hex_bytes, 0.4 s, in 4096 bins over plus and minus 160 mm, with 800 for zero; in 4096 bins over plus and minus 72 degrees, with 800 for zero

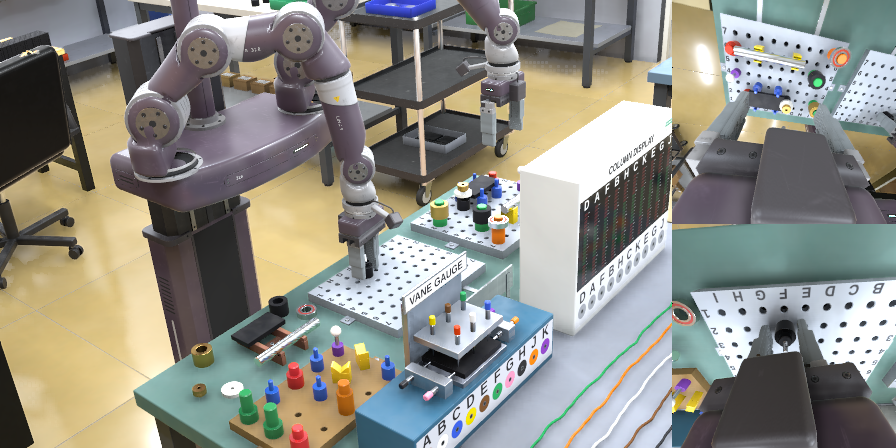R -23 852 1466, -1 100 0, 57 1 82, 38. L 291 676 1684, 0 100 0, -67 0 -74, 94. Base. Camera 892, -4 46 89, 100 10 0

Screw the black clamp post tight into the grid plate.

7FF7F97FD7FA7FA634BD28017FC802800800800000800800800
